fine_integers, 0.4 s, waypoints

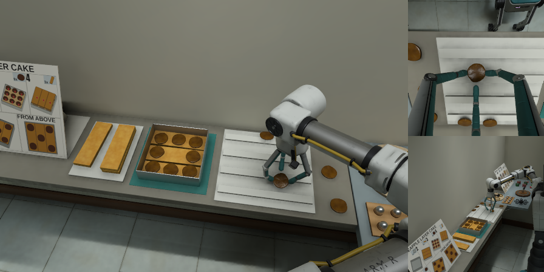R 527 -372 827, -1 0 -100, 54 84 -1, 45, tips 0 -31 199, 26 17 199, -21 12 198. Base. Camera 8 -210 1610, 64 9 -77, 11 -99 -2
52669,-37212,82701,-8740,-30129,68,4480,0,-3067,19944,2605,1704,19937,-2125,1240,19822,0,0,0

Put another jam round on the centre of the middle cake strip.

52744,-36711,83751,-8862,-30072,70,2896,0,-2648,19869,2203,1101,19837,-2089,1222,19813,-4,1,0
